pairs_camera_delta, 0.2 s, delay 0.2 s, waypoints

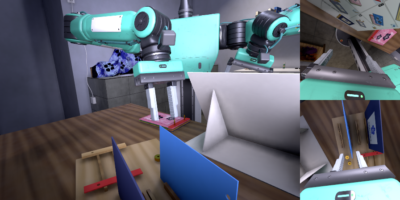R 34 32 387, 13 99 -3, -92 11 -38, 40. L 344 -62 628, -6 77 64, -86 -36 35, 110. Base. Camera 312, -7 -97 -23

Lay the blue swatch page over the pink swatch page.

R: position x=+1 y=+41 z=-3 | L: position x=+1 y=+0 z=+0 rotation rx=-0.9 ry=-0.2 rz=-0.3 | base forward=+0 left=+0 turn_left=+0.0
